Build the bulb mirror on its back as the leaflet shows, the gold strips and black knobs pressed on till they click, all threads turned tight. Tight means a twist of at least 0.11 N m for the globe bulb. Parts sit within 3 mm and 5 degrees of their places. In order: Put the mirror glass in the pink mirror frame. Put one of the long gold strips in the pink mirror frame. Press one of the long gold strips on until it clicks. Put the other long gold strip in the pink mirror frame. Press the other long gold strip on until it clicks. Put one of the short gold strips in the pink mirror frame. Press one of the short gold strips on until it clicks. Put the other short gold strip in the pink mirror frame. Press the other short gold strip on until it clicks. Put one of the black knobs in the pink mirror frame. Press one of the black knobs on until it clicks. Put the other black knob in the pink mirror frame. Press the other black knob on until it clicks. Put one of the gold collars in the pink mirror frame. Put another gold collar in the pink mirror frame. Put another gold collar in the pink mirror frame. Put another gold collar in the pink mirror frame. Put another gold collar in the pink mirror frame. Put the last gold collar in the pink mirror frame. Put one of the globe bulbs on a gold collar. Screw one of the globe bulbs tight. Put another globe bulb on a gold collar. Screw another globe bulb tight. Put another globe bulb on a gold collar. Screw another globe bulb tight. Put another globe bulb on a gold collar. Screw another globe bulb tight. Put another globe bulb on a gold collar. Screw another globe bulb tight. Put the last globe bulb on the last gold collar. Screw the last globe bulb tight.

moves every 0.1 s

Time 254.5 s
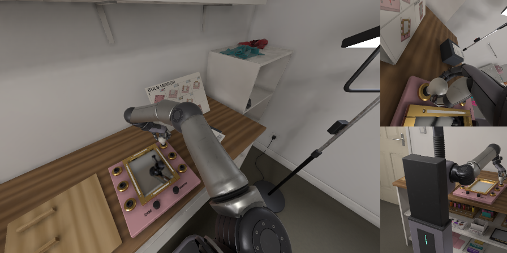C543 R463625365500600501599500513039t512512604i520563606m505564605r491536547e498554320 E460543

hold
R499500498
R499500498500502500500
hold
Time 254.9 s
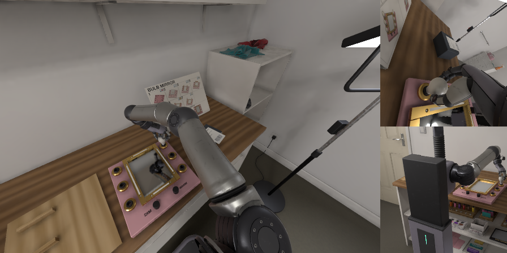C543 R463625364500600500600500500039t512512604i520563606m505564605r491536547e495558320 E460543

hold
R499500499500501500500t502512499i499494499m500495499
Rt500503500i500499500m500499500
R499500499500502501500t500499500i500501500m500501500
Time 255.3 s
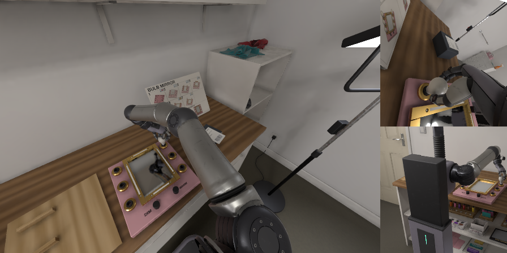C543 R463625364501600500600499499040t513512605i520565606m505565606r491536547e495559320 E460543

R499500499500498501500t499497500i500502500m500502500
R500500499499480503500t500496500i500503500m500503500
R501500500498458506500t500495500i500506500m500505500r500500501
R502499500496442508500t500498500m500505500r500499504e544465506
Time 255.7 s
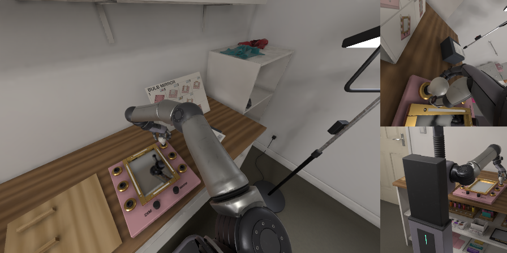C543 R463625365497600498597504525049t512507605i521570606m505569606r491536547e498555320 E460543

R502498500495434509500i499503500m500503500r501498505
R500498499493431508500r501498506e553479507
R498498500492430506500i500499500r500499504
R498499499491430504500r500499503
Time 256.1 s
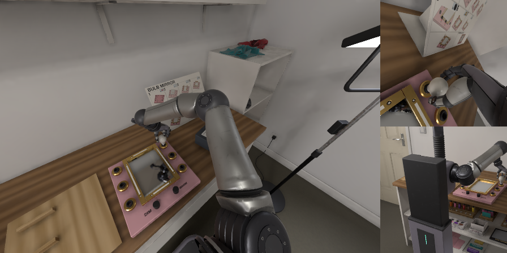C543 R463625365494599486552515584051t512507605i520571606m505571606r492534554e514546322 E460543

R498499500491431503500r500500502e546504507
R497499499491431501500
R497499500491431499500r500500501e532516507
R497499499491430496500
